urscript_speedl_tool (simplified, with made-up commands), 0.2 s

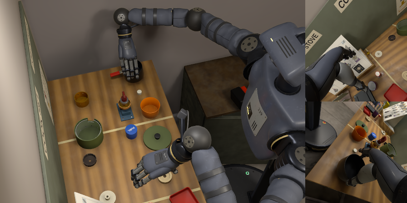R -83 1360 1193, 0 100 2, 22 2 -98, 95, tips 17 7 127, 23 124 115, 3 109 126, -14 126 113, -28 104 102. L 14 1096 538, 0 100 0, 99 0 12, 96, tips 15 12 123, 21 -106 124, 4 -106 125, -13 -107 122, -28 -104 102. Base. Camera 1425, 0 81 59, 100 -1 0

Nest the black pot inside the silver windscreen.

right: speedl(in_tool([-0.008, 0.008, -0.137, 0.00, 0.01, 0.29]), a=5)
right: rq_move(43)
right: set_thumb([0.000, 0.000, 0.000])
right: set_index([0.000, 0.000, 0.000])
right: set_middle([0.000, 0.000, 0.000])
right: set_ring([0.000, 0.000, 0.000])
right: set_little([0.000, 0.000, 0.000])
left: speedl(in_tool([0.000, 0.000, 0.000, 0.00, 0.00, 0.00]), a=5)
left: rq_move(0)
left: set_thumb([0.000, 0.000, 0.000])
left: set_index([0.000, 0.000, 0.000])
left: set_middle([0.000, 0.000, 0.000])
left: set_ring([0.000, 0.000, 0.000])
left: set_little([0.000, 0.000, 0.000])
set_base([0.000, 0.000, 0.00])
